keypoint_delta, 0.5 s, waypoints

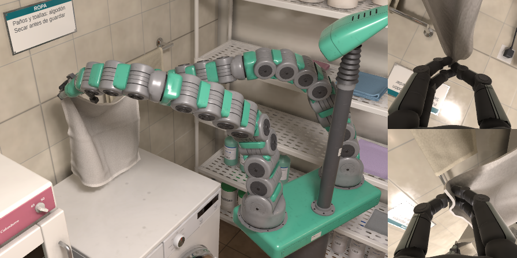R -244 818 1651, -88 31 35, 12 88 -47, 0, tips 0 -7 146, 12 6 148, -12 4 147. L -441 713 1404, -60 47 64, -53 37 -77, 0, tips 0 5 144, 12 -8 147, -12 4 143. Camera 2051, 0 53 85, 100 0 0

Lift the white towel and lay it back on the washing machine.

R460468519512480529510483535t500527484i500478489m500479489 L463531513480501473487510482t500479487i500521490m500512494
